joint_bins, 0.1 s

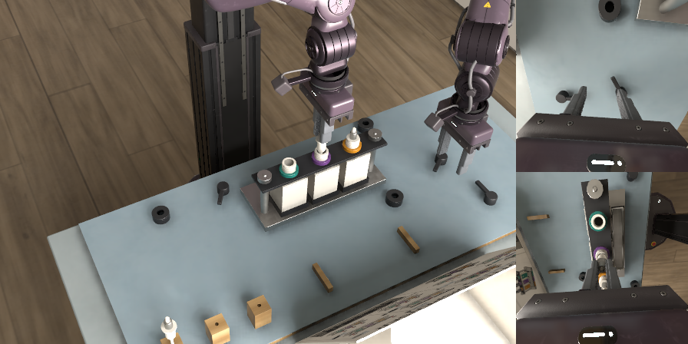R joints 118 16 -120 108 -62 20 90, 429 -38 1041, 0 0 -100, -100 1 0, 12. L joints 100 37 -125 90 -60 8 -127, 515 223 925, 0 -1 -100, -100 0 0, 52. Torso joints 812. Base. Camera 1178 -545 1933, -60 30 -74, 45 89 -1

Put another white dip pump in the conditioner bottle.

126 128 127 128 129 126 128 0 128 128 128 128 128 128 128 122 128 128 128 128
